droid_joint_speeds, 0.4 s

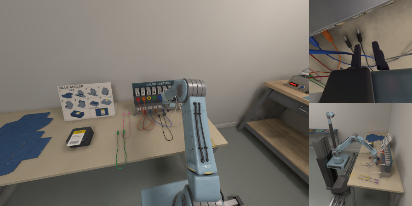R joints 9 44 10 90 -24 37 5, 676 -32 68, 26 -3 -97, -11 -99 0, 26. Torso joints 471. Base. Camera 26 169 672, 78 -14 -61, -17 -99 0

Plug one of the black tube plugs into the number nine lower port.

[-0.07, 0.04, -0.03, 0.02, 0.00, -0.07, 0.09, 0.64, 0.000, 0.000, 0.000, 0.000]
